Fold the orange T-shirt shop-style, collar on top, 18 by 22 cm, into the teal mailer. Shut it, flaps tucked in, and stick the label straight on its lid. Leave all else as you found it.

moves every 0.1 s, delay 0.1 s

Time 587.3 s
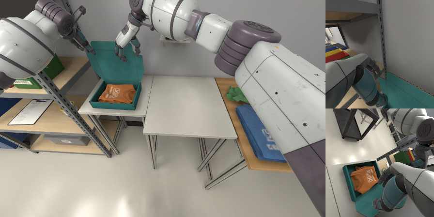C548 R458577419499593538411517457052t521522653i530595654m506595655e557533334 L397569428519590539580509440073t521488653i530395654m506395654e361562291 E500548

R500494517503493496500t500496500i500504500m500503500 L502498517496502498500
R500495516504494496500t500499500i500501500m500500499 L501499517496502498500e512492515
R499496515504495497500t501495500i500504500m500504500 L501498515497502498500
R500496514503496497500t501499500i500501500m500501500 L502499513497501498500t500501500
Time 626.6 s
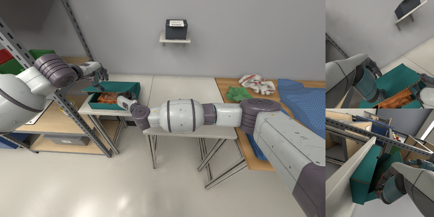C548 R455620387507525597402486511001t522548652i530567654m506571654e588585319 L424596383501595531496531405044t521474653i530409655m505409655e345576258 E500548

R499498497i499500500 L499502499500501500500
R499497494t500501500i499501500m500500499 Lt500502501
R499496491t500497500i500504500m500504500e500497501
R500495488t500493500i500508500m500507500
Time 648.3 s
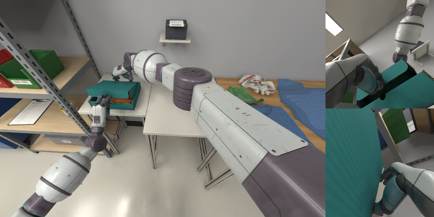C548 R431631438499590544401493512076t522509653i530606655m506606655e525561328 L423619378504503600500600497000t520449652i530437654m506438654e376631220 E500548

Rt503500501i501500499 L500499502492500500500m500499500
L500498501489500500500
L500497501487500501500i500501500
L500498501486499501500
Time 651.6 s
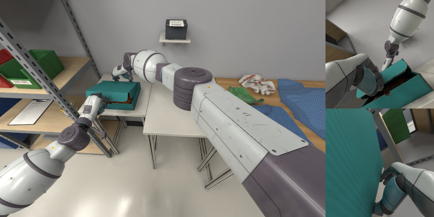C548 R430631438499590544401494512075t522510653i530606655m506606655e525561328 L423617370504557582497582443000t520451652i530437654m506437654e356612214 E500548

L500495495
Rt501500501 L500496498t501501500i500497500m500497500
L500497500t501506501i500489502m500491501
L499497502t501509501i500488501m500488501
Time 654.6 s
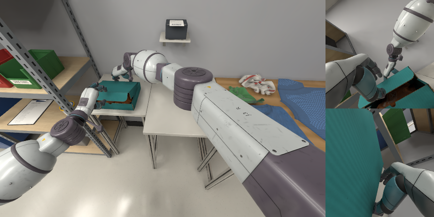C548 R430631438499590544401494512076t521509653i530606655m506606655e526560328 L423607371504560580497580440038t521471653i530413655m505413654e349603220 E500548

L500501507
Rt501500499 L500501507
L500502507
L500503506
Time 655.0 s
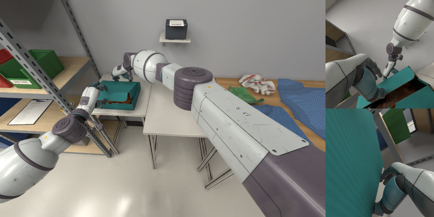C548 R430631438499590544401494512076t521510653i530606655m506606655e526560328 L423608373504560580497580440038t521471653i530413655m505413654e350604222 E500548

L500503505t501500500
L500504505
Rt500500501 L500504505
L500505505
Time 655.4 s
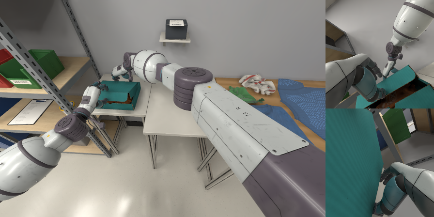C548 R430631438499590544401494512076t521510652i530606655m506606655e526561328 L423609376504560580497580440038t521471653i530413655m505413654e351605224 E500548

L500504505
Ri501501500 L500504505499500500500t501499500
Rt501500500 L500504505t500498500i500502500m500502500
L500505505499500500500t500497500m500501500
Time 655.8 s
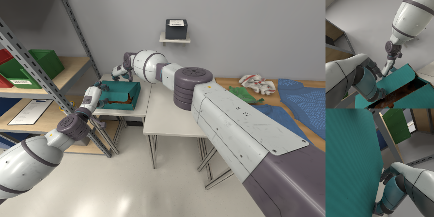C548 R430631438499590544401494512076t521510653i530606654m506606655e526561328 L423610377504560580497580440038t521471653i530413655m505413654e352606225 E500548

L500505505498500500500t500494499i500505499m500502499
L500504505t501489498i499507498m500503499
L500503505498500500500t501492499
L500504505t501489498i500506499m500503500
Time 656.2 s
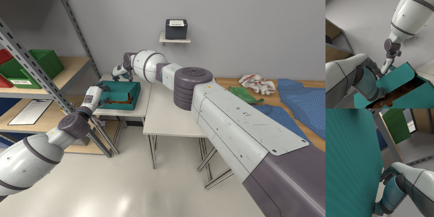C548 R430631438499590544401494512076t521510653i530607654m506606655e526561328 L424612379504562578497578438031t521467653i530417654m506415654e352606227 E500548

L500503506499500500500t501491498i500505499
Ri500499500 L500504506499500500500i500505500m500503500
L500503506498499500500
L499503506t500496500i500502500
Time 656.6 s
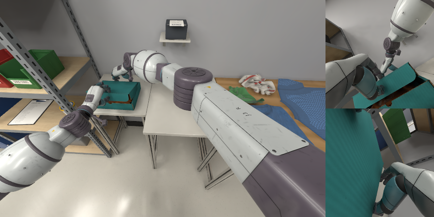C548 R430631438499590544401494512076t521510653i530607654m506606655e525561328 L424613380504564577497577436020t522461652i530422653m506418654e352605229 E500548

L499503505499500500500t500499500i500500501
L500503504t500500501i500499500
L500502504t500501500i500498500
Rt502499500i502499501 Lt500502500i500498500m500499500
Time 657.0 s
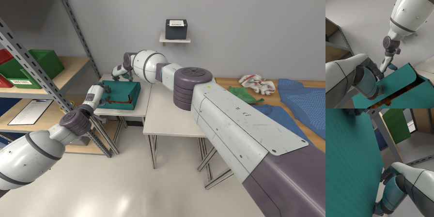C548 R430631438499590544401494512076t521510653i529606654m506606655e525561328 L424614381504565576497576435020t522462652i530423654m506420653e352604231 E500548

Lt500504501i500495501m500498501
Lt500504501
Lt500503501
Rt503500500
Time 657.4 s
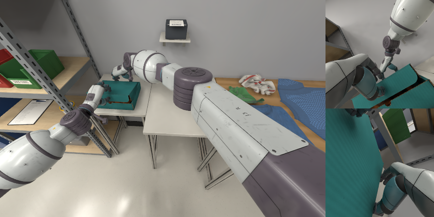C548 R430631438499590544401493512076t521509653i529607655m506606655e525561328 L424614382504565576497576435028t522467653i530419654m506418654e352604231 E500548

Ri502499500
Lt499499500
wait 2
Ri501498499 L500502503t500498500
Lt500497500
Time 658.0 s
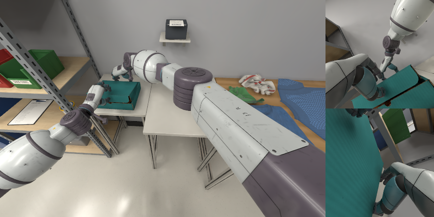C548 R430631438499590544401493512076t521510653i530607655m506606655e525561328 L424614382504565576497576435030t521469654i530418654m506418654e352604231 E500548

L499502503
L499503503500500500500t500496499
L499504503t500495499
L500505503
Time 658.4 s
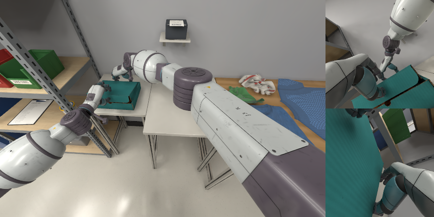C548 R430631438499590544401494512075t521510653i530606654m506606655e525561328 L424614382504566575497575434030t521469654i530418654m506418654e352604231 E500548

Ri502500501 L500506503t500495500
Rt502499501 L499507503500500500500
L499508503
L499508503
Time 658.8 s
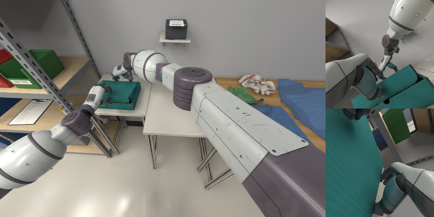C548 R430631438500590544401494512076t521510653i530607655m506606655e525561328 L424616382504566575497575434028t521467653i530418654m506418654e352605231 E500548

L500508503500499500500
L499507504t500496499e501500502
L499506504500500500500e501499502
Rt503500499 L499504504e501501501
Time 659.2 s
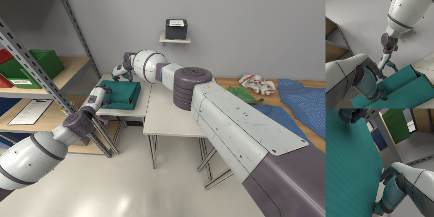C548 R431631438500590544401494512077t521509654i530607655m506606655e525561328 L424619382504567574498574433028t521467654i530418654m506418654e353606231 E500548

L500504502500500500500e503504500
Le503504501
Rt502500500i501498500
Lt501496499
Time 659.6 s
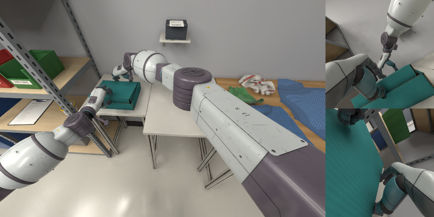C548 R431631439499590544401493512076t522510653i530606655m506606655e525561328 L424620382504567574497574433028t521466653i530418654m506418654e353606231 E500548

Lt502496500
Ri502499500 Lt502498500i500498500m500498500
L500501502499500500500
L500502501497500500500t502499500
L500501499495500500500t502501500i500497500m500497500
L500502497493500501500i500499500m500499500
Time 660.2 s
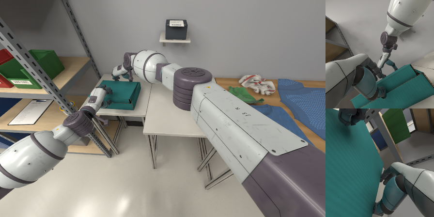C548 R431631439499590544401493512076t521510653i530606655m506606655e525561328 L424620382503569573497573431030t521467653i530416654m506416654e352604232 E500548

Rt503500500 L500501497492500501500t502503499i500496500m500496500
L499503496491500500500t500501499i500499500m500499500
L499502496491500500500t499505500i500496500m500496500
Rt501500500 L500502496492500500500t499505501m500497500
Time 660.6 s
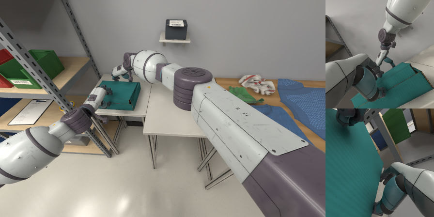C548 R430631438499590544401493512076t523510653i531606655m506606655e525561328 L424621380503576565497565424036t523469653i530413655m505413654e348597235 E500548

L500501497493500500500
Rt500500501 L500502498495500500500
L499503499495500500500i500499500m500499500
Rt499500500i500500499 L499504499495500500500t500501500
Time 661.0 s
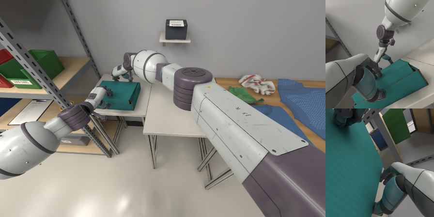C548 R430631438499590544401493512076t523510653i531606655m506606655e525561328 L424622378503582557497557418044t522474654i530410655m505410654e346592238 E500548

Ri500500499 L499503499495500500500
Ri500501500 L499504499496500500500
Ri500501501 L500504499496500500500
L500505499496500500500t500501500i500499500m501501500
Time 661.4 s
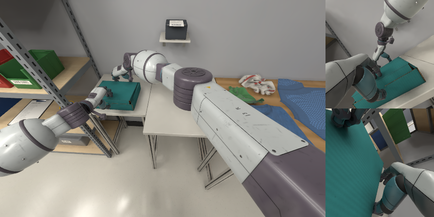C548 R430631438499590544401494512076t522510653i530606654m506606655e525561328 L423623378502585552496552415046t522475654i530409655m506408655e345590239 E500548

L500504500496500500500
Rt499500500 L500504500497500500500
L500503500497500500500
L500504500m500502499
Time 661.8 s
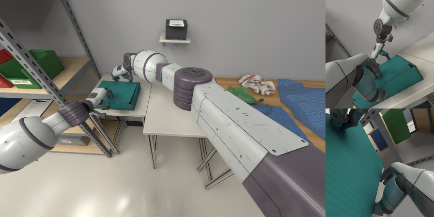C548 R430631438499590544401494512076t522510653i530606655m506606655e525561328 L423625377502588548496548412047t522475653i530408655m506407655e345589241 E500548

L500504500498500500500
L500505499
L500504500
L500505500
